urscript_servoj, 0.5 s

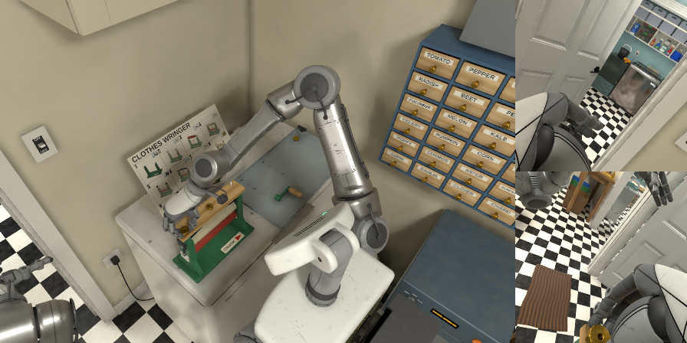R joints 140 44 -135 119 6 11 120, 482 61 247, -1 0 -100, 32 95 0, 19, tips 16 33 134, 26 67 135, 7 69 135, -11 46 60. L joints 31 52 22 129 51 -94 98, 606 422 376, 62 -65 -44, -69 -72 7, 104, tips 9 10 133, 25 -112 135, 6 -113 135, -11 -113 131. Torso joints 679. Base. Camera -74 335 1124, 47 -49 -73, -71 -70 1
servoj([2.4439, 0.7615, -2.3582, 2.0829, 0.1083, 0.1956, 2.0907]) # right
rq_move(208) # right
set_thumb([0.016, 0.033, 0.134]) # right
set_index([0.026, 0.067, 0.135]) # right
set_middle([0.007, 0.069, 0.135]) # right
set_ring([-0.011, 0.046, 0.060]) # right
servoj([0.5366, 0.9008, 0.3819, 2.2520, 0.8970, -1.6323, 1.7182]) # left
rq_move(0) # left
set_thumb([0.009, 0.010, 0.133]) # left
set_index([0.025, -0.112, 0.135]) # left
set_middle([0.006, -0.113, 0.135]) # left
set_ring([-0.011, -0.113, 0.131]) # left
set_torso([0.679])
set_base([0.000, 0.000, 0.0000])

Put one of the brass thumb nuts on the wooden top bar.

servoj([2.3104, 0.7811, -2.2481, 1.9412, 0.0153, 0.4662, 1.8483]) # right
rq_move(199) # right
set_thumb([0.015, 0.030, 0.134]) # right
set_index([0.026, 0.069, 0.135]) # right
set_middle([0.007, 0.070, 0.135]) # right
set_ring([-0.011, 0.046, 0.061]) # right
servoj([0.5370, 0.9004, 0.3803, 2.2499, 0.8959, -1.6311, 1.7174]) # left
set_base([0.000, 0.000, -0.0001])
